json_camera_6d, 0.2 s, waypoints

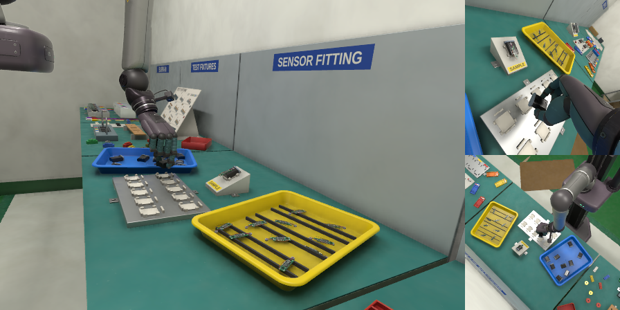R -188 18 801, -7 96 26, 77 22 -60, 14, tips 15 27 124, 15 67 125, 6 45 63, -10 43 56, -22 42 51. Base. Camera 1096, 7 -97 -23
{"arm": {"position": [-0.188, 0.018, 0.801], "rotation": [0.630, -0.158, 0.760, 0.773, 0.215, -0.597], "gripper": 0.014, "thumb": [0.015, 0.027, 0.124], "index": [0.015, 0.067, 0.125], "middle": [0.006, 0.045, 0.063], "ring": [-0.010, 0.043, 0.056], "little": [-0.022, 0.042, 0.051]}, "base": [0.000, 0.000, 0.000]}

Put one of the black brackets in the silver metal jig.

{"arm": {"position": [-0.143, 0.037, 0.737], "rotation": [0.760, -0.107, 0.641, 0.646, 0.230, -0.727], "gripper": 0.000, "thumb": [0.016, 0.038, 0.122], "index": [0.017, 0.054, 0.123], "middle": [0.006, 0.045, 0.063], "ring": [-0.011, 0.043, 0.056], "little": [-0.022, 0.042, 0.051]}, "base": [0.000, 0.000, 0.000]}
